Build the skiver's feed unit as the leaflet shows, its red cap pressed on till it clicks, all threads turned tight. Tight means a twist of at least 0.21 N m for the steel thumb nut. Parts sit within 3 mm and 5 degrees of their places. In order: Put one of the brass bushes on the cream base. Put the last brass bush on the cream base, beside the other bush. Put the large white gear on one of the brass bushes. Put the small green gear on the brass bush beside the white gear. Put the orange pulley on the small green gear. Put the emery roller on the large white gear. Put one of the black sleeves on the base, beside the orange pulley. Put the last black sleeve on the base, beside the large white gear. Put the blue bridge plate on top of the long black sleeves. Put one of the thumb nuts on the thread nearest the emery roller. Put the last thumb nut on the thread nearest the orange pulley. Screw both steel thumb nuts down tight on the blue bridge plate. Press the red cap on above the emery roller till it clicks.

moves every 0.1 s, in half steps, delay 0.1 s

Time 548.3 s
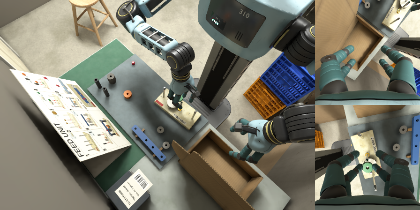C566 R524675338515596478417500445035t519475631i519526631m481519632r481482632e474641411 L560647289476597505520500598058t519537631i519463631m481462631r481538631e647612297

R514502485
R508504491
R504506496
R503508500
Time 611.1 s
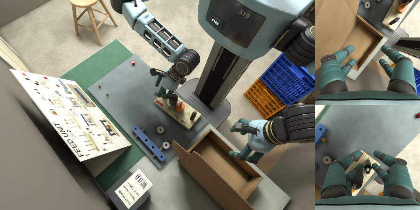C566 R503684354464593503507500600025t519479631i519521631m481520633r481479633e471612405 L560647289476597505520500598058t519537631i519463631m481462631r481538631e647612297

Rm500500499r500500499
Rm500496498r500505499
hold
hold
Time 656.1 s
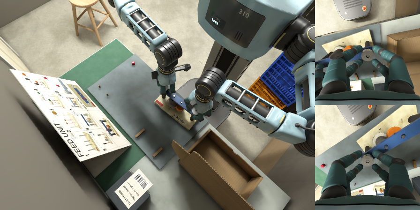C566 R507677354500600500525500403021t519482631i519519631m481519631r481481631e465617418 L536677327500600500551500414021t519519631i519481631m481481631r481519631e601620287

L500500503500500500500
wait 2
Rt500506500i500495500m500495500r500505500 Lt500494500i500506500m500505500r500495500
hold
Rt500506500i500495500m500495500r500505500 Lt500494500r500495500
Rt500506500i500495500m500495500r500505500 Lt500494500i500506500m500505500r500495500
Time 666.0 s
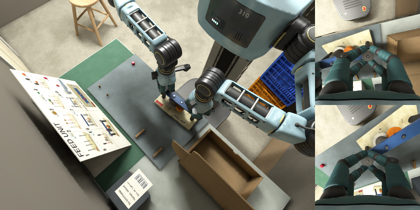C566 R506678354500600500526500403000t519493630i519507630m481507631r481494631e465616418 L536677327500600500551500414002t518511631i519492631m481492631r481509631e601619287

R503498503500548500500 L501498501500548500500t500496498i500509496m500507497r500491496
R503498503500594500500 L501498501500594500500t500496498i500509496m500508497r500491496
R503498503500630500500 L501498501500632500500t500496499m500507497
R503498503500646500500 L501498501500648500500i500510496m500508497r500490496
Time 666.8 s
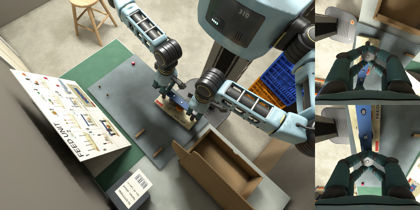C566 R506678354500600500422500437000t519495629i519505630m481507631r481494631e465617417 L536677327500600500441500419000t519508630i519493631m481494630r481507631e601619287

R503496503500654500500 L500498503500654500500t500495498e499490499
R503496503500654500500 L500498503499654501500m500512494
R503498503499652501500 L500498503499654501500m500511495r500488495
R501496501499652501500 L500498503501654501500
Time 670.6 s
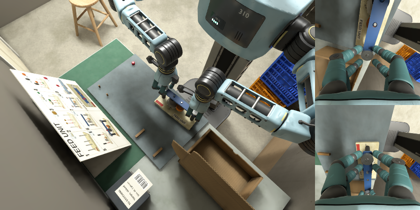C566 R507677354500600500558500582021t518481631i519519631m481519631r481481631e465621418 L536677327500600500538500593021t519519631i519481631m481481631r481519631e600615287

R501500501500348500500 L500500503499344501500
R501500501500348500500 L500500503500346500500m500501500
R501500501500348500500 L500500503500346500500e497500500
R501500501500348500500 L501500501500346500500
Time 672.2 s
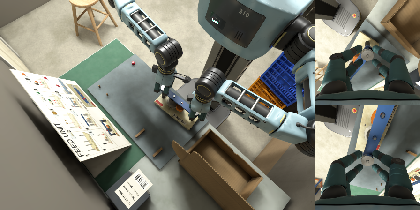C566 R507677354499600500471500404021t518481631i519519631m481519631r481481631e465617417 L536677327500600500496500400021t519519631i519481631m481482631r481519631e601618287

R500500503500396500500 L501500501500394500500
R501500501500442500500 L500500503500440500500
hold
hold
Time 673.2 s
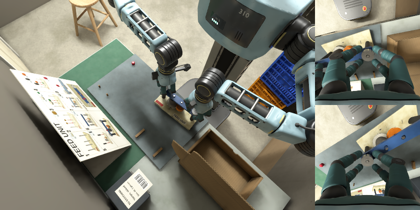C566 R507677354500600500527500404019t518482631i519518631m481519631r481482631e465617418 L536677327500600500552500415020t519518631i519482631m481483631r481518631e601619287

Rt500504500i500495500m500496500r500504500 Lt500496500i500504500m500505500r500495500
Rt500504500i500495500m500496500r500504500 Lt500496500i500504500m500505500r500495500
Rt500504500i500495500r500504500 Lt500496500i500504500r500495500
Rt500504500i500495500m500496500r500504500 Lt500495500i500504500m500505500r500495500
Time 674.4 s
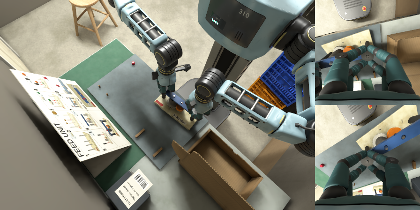C566 R507678354500600500525500403000t519493630i519507631m481509630r481490631e465617418 L536678327500600500550500413000t519507630i519492630m481494630r481508631e601619287

R500498503500630500500i500490496m500492497r500509496e500502500 L500498503500632500500
R501498501500646500500t500505497i500489495m500491496r500509496 L501498501500648500500m500508496
R501498501500652500500t500506497i500488495m500490496r500510496 L501498501500652500500t499494497i500510495m500510495r500489495e497488500
R500498503500654500500t500507497i500488494m500489495r500511495 L501498501500654500500i500511495m500511495r500488495
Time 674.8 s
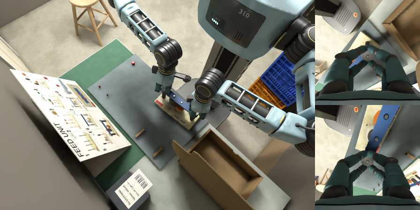C566 R507678354500600501447500415000t519493630i519506630m481509630r481492630e465618417 L536678327500600500471500404000t519507630i519491630m481494630r481507630e601619287

R500498503500654500500 L500498503500654500500t499494497
R500498503499654501500i500488494e500500500 L500498503500654500500
R503498503499652501500 L500498503499654501500
R503498503499652501500 L500498503499654501500
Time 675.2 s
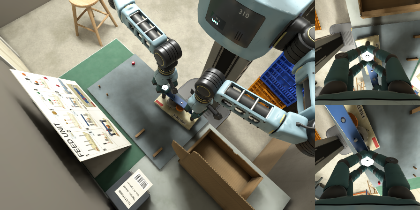C566 R506678354500600500403500475000t519493630i519506630m481508630r481492630e465618418 L536678327500600500413500451000t519506630i519491630m481494630r481507630e601618287

R503498503499652499500 L500498503499656501500e501492499
R502498504499654499500 L500496503500656500500
R503498503500654500500 L500496503500656500500
R503498503500654500500 L500496503500654500500
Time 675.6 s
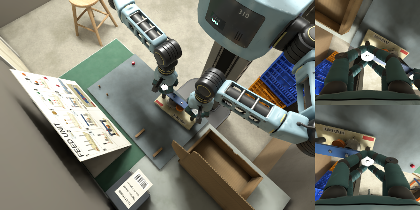C566 R506678354500600500418500557000t519493630i519506631m481508630r481492630e465619418 L536678327500600500407500536000t519506630i519491630m481494630r481506630e601617287

R503496503500652500500 L500498503500654500500e497494500
R503496503500652500500 L500498503500654500500
R503496503500652500500 L500496503500654500500
R503498503500654500500 L500496503501654501500
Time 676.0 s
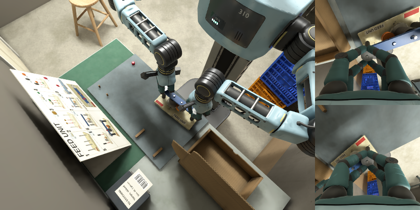C566 R506678354500600500501500600000t519493630i519506631m481508630r481492630e465621418 L537678327501600500477500597000t519505629i519491630m481494630r481507631e600616287

R503498503500654500500 L500496503501654501500e501490499
R501496501500654500500 L500496503501654501500
R501496501500652500500 L500496503499656501500
R501496501500652500500 L499496504499656501500
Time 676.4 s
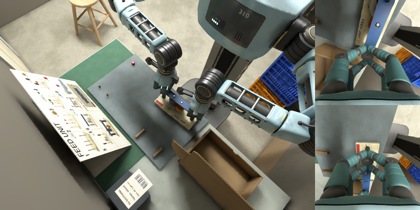C566 R506678354500600500570500572000t519493630i519506631m481508630r481492630e465622418 L537678327500600500551500586000t519505629i519491630m481494630r481507631e601615287

R501496501500652500500e500504500 L499496504500656500500
R501496501500654500500 L499496504500654500500
R501496501499654501500 L500496503500654500500
R501496501499646501500 L500496503500646500500e499494499
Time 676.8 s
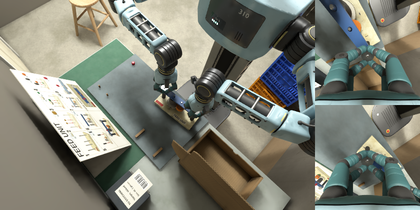C566 R507678354500600501598500483000t519493630i519506631m481508630r481492630e466624418 L536678327500600500600500505000t519506629i519492630m481495630r481507631e601615287

R501496501499604501500 L502496504500606500500
R501496501499558499500 L502496504500560500500
hold
hold
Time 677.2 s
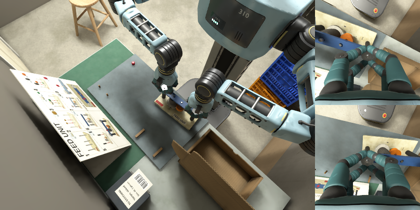C566 R507678354500600500581500441000t519493630i519506630m481508630r481492630e466625418 L536678327500600500592500460000t519506629i519492630m481495630r481507631e601614287

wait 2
R501492501t499505497i500490495m500492496r500509496 L500492503t499496499i500509496m500509496r500490495
R501488501t499499499i500499498m500499499r500501498 L500488503t499503500i500502498m500500498r500499498
Rt499491500i500509500m500508501r500492500 Lt499510501i500493500m500490500r500508500
R501488501499492501500t500489501i500513501m500510502r500490501 L502490504500492500500t499512501i500490501m500487501r500511500
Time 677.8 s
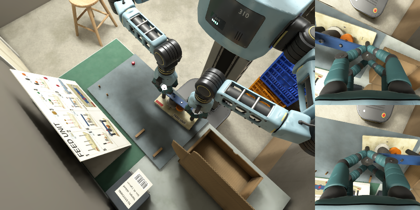C566 R507678354500600500580500440000t519492630i519506630m481508630r481492630e466625418 L536678327500600500591500459000t519507630i519491630m481494630r481508631e601614287

R500494503500450500500t500489501i500513501m500511501r500490501 L503494503500450500500t499511501i500489501m500486501r500511500
R500500503500402500500t500495501i500508501m500506501r500494501 L501500501500404500500t500506500i500494501m500493501
R500502503500366500500i500503500 L500500500500368500500t500501500r500503500
R501500501500350500500 L501500501500352500500e497502500
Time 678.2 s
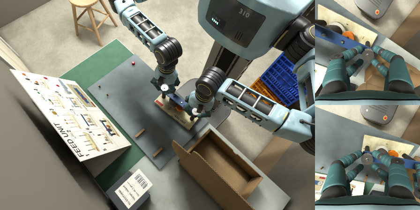C566 R507676354500600500591500459021t519481631i519519631m481518631r481482631e466624418 L536676328500600500598500480022t518520631i519481631m481481631r481519631e601614287

R501500501500346500500 L501500501500348500500r500499500
R501500501500344500500 L503500503500346500500
R500500503499344501500 L501500501500346500500
R500500503499342501500 L501500501500346500500e501500499
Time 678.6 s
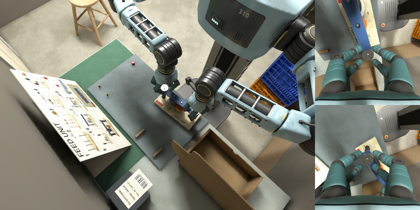C566 R507677354500600500591500542022t519481631i519519631m481519631r481481631e466623418 L536677327500600500580500560021t518519631i519481631m481481631r481519631e600614287

R500500503499342501500 L500500503500346500500
R501500501500344500500 L500500503500346500500
R503500503500344500500 L500500503500344500500
R501500501500344500500e500488497 L501500501500344500500
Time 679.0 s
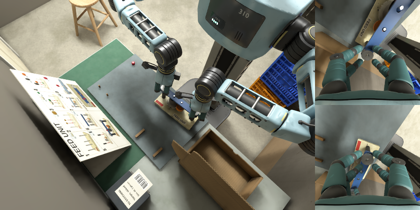C566 R506677354500600500514500599022t519481631i519519631m481519631r481481631e465621418 L536677328500600500495500600021t518519631i519481631m481481631r481519631e600615287

R501500501500344500500 L501500501500346500500
R501500501500344500500 L501500501500346500500e500500500
R500500503500344500500 L503500503500346500500
R500500503500342500500 L501500501499346499500
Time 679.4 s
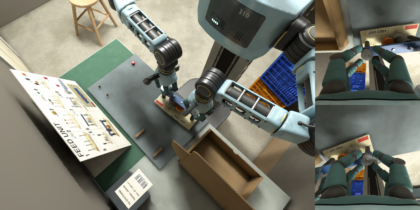C566 R507677354500600500440500580022t519481631i519519631m481519631r481481631e465620418 L536677327500600501427500568021t518519631i519481631m481481631r481519631e601616287

R500500503499342499500 L500500503499346499500
R501500501499342499500 L500500503499346499500
R501500501499344499500 L501500501500346500500
R501500501500344500500 L501500501500346500500e500500500
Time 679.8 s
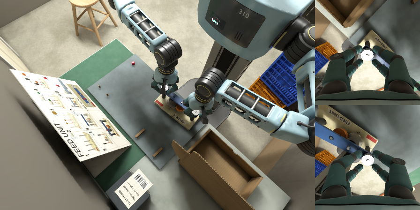C566 R507677354500600500400500504022t519481631i519519631m481519631r481481631e465619418 L536677328500600500401500488021t518519631i519481631m481481631r481519631e601617287

R501500501500344500500e501490496 L501500501500346500500
R501500501500344500500 L501500501500346500500
R500500503500344500500 L501500501500346500500
R500500503500344500500 L501500501500346500500
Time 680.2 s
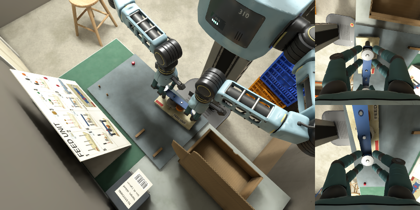C566 R507677354500600500434500425022t519481631i519519631m481519631r481481631e465618418 L536677327500600500445500416021t518519631i519481631m481481631r481519631e601617287

R501500501500342500500 L500500503500346500500
R501500501500350500500 L502500504500352500500
R501498501500392500500 L500500503500394500500
R500498503500440500500 L501500501500440500500
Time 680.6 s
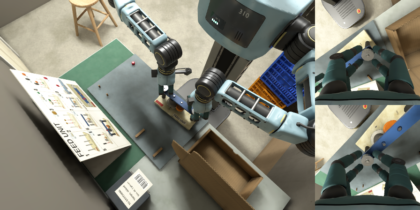C566 R507677354500600500515500401022t519481631i519519631m481519631r481481631e465617417 L536677327500600500529500404021t518519631i519481631m481481631r481519631e601618287

hold
hold
hold
R501500501
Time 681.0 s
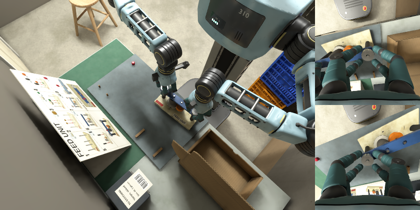C566 R506677354500600500541500409022t519481631i519519631m481519631r481481631e465617418 L536678327500600500553500415021t518519631i519481631m481481631r481519631e601619287

Rt500506500i500495500m500494500r500505500 Lt500495500i500505500m500505500r500496500
hold
Rt500506500i500495500m500494500r500505500 Lt500495500i500505500m500505500r500496500
Rt500506500i500495500m500494500r500505500 Lt500495500i500505500m500505500r500496500
Rt500506500i500495500m500494500r500505500 Lt500495500i500505500m500505500r500496500
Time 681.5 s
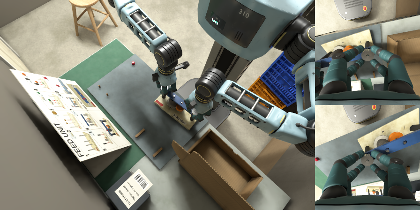C566 R506677354500600500541500409012t519487631i519515631m481514631r481485631e465617417 L536678327500600500552500415012t518514631i519485631m481485631r481515631e601619287

Rt500506500i500495500m500494500r500505500 Lt500497500i500505500m500505500r500496500
Rt500500499i500495500m500497500r500505500 Lt500501500i500505500m500505500r500496501
Rt500499499i500495500m500500499r500505500 L500498503i500501500m500501500r500496501
Ri500494500m500500499r500506500 Lt500496499i500504498m500504498r500498499
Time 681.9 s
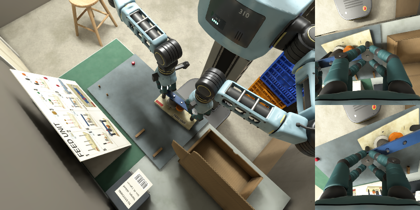C566 R507677354500600500541500409002t519491632i519510631m481510632r481490631e465617418 L536678327500600500552500415006t519512632i519489632m481490632r481512631e601619287

Rt500504499i500497498m500494498r500504498 Lt500492497i500508496m500508496r500493496
Rt500508498i500493496m500489496r500508496 Lt500491497i500510496m500509496r500492496
Rt500510496i500488493m500485493r500512493 Lr500492496
R503498503500518500500t500509496m500486494r500513493 L501498501500526500500m500507497
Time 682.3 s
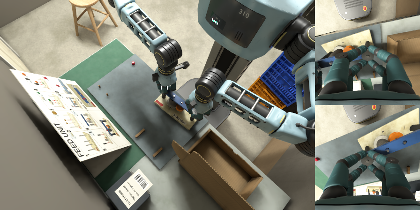C566 R506678354500600500540500409000t519492631i519508631m481508631r481492631e465617418 L536678327500600500552500415000t519508630i519492631m481493630r481509630e601619287

R503498503500552500500i500488494 L501498501500572500500
R501498501500582500500 L501498501500616500500e497490500
R503498503500600500500e499496501 L501498501500642500500
R503498503500606500500 L501498501500652500500t499495498i500509496m500508497r500493497
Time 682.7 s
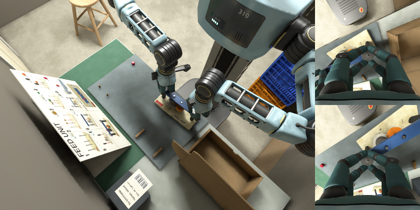C566 R506678354500600501513501401000t519494630i519506630m481507631r481493630e465617417 L536678327500600500514500401000t519507630i519492631m481494630r481508630e601618287

R503496503499608501500m500487494r500511495 L500498503500654500500i500511495m500509496r500491496
R503498503500608500500 L500498503499656501500t499494497i500512494m500510495
R503498503500608500500 L500498503499654501500m500510495r500490496
R503498503499608499500 L499498501499654501500
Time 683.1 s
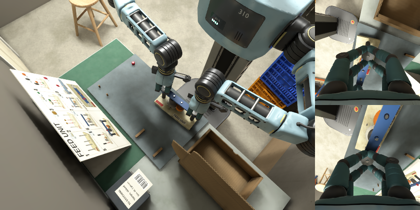C566 R506678354499600500461500408000t519494630i519506630m481507631r481493630e465617417 L537678327500600500442501418000t519506630i519493630m481494630r481508630e601617287

R503496503497608500500 L500496503500654500500i500511495e497494500
R503496503499608501500 L500496503500656500500
R503496503500608500500 L500496503500656500500
R503498503500608500500 L500496503499656501500
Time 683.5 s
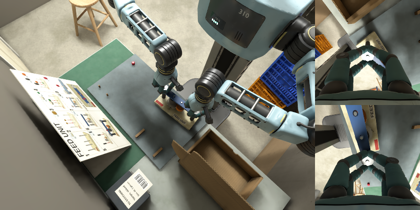C566 R506678354500600500411500454000t519494630i519506630m481507631r481494630e465618418 L537678327500600500400500503000t519505629i519494630m481494630r481507630e601617287

R501496501499610499500 L500496503499654501500e497492500
R501496501500610500500 L500496503499654501500
R501496501500608500500 L499496504500654500500
R501496501500608500500 L499496504500654500500
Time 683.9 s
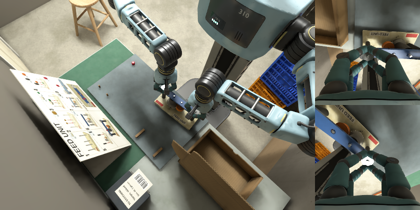C566 R506678354500600500401500514000t519494630i519506630m481507631r481494630e465619418 L537678327500600500438500579000t519505629i519494630m481494630r481507630e601616287

R501496501499608501500 L499496504500654500500e499490499
R501496501499608501500 L499496504501654501500
R501496501499608501500 L499496504501656501500
R501496501500608500500 L500496503500656500500
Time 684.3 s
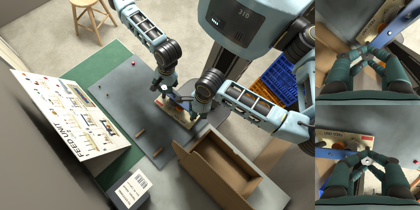C566 R506678354500600500422500562000t519494630i519506630m481507631r481494630e465620418 L536678327500600500509500600000t519505629i519495630m481494630r481507630e600615287

R501496501500608500500 L502496504500656500500
R501496501500608500500 L502496504500654500500
R501496501499608501500 L502496504500654500500e496494499
R501496501499608501500 L502496504500654500500
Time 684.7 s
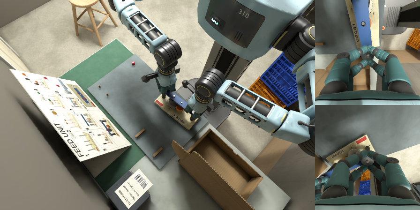C566 R506678354500600501472499596000t519494630i519506630m481507631r481494630e465621418 L536678327500600500583500556000t519505629i519495630m481494630r481507630e601615287

R501496501499608501500 L502496504500654500500
R501496501500590500500e499500501 L502496504500628500500
R501496501500558500500 L502496504500582500500
hold
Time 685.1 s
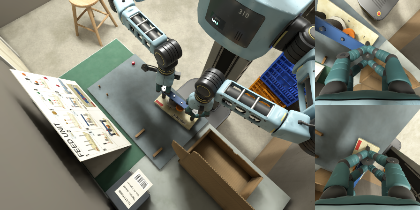C566 R506678354500600500530500595000t519494630i519506630m481507631r481494630e466622418 L536678327500600500597500475000t519505629i519495630m481494630r481507630e600614287

L501496501t499498500i500505498m500506498r500494498
L501496501500504500500i500506497m500508497r500493497
Lt499496499i500508496m500509496r500491496
Lt499495498i500510495m500511495r500489495
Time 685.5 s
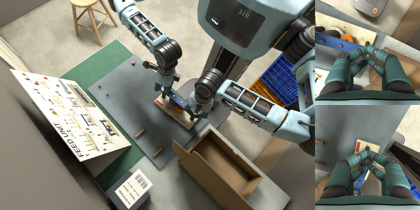C566 R506678354500600500541500591000t519494630i519506630m481507631r481494630e465622418 L536678327500600500591500460000t519505629i519495630m481494630r481508630e600614287

hold
Lt499497499i500507497m500507497r500493497
hold
L503496503
R503494503
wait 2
Rt499503499i500498499m500500499r500501499
Rt498504498i500499499
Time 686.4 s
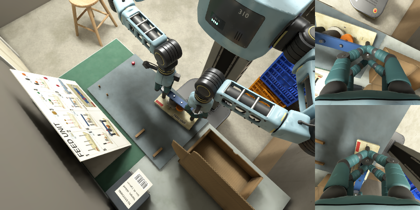C566 R506678354500600500541500591000t519494630i519507630m481508631r481494630e465622418 L536678327500600500591500459000t519503629i519495630m481494630r481508630e600614287

R501494501t498506498
Rt498507497m500497499
Rt498507497i500497499
Ri500496498m500495498r499502499
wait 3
R503500503
R503502503500506500500
R503502503500536500500t498505498
R504502504500572500500i500497499
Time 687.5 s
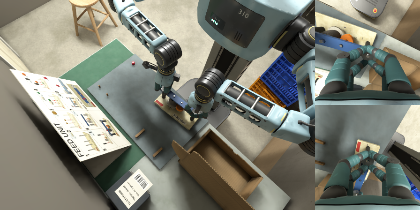C566 R506678353500600500543500590000t518496629i519508630m481509631r481494630e466622418 L536678327500600500591500459000t519503629i519495630m481494630r481508630e600614287

R504502504500602500500i500498499
R503502503500614500500
R504500501500618500500
R504500501500612500500
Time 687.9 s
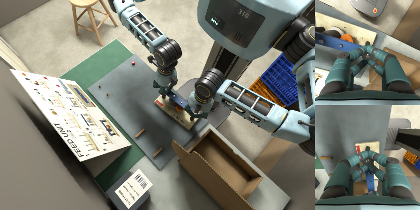C566 R506678354500600500578500563000t518495630i519507630m481509631r481494630e466623418 L536678327500600500591500459000t519503629i519495630m481494630r481508630e601614287

R504500501500582500500 Lt499497499i500508496m500509496r500492496
Li500509496m500510496r500490496
Rr500499500 Lt499495498i500510495m500511495r500489495
Rt499507497i500501500r500498501 Li500511495m500512495r500488495
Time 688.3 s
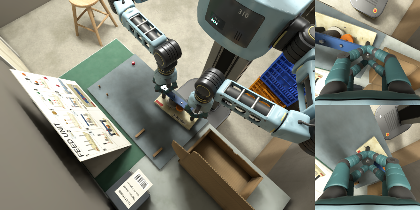C566 R506678354500600500598500518000t518494630i519506629m481509631r481496629e466624418 L536678327500600500591500459000t519504630i519495630m481495630r481508630e601614287

R504500501500504500500 Lm500512494
Rt499508496r500497501
Lt499495498
L504496501
